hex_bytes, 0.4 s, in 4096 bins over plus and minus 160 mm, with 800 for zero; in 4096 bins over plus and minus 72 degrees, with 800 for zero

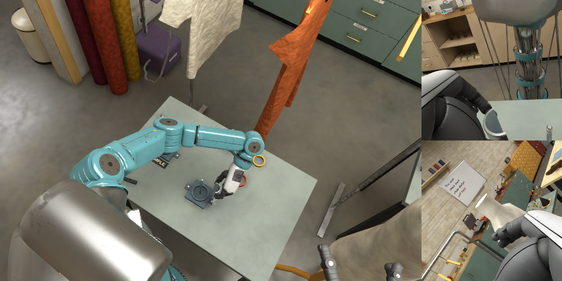R 267 503 79, 20 0 98, 97 15 -20, 96, tips 15 -12 123, 21 106 124, 4 106 125. L 110 1096 411, -43 90 3, 5 -1 100, 20, tips 15 -23 124, 15 -71 125, 6 -45 63. Base. Camera 1247, 7 87 48, 100 -8 0

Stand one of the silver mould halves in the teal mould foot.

80080080080080080000080080080080080080080080080086E84685F7747FE93FF37800800800800800800800800800800800800
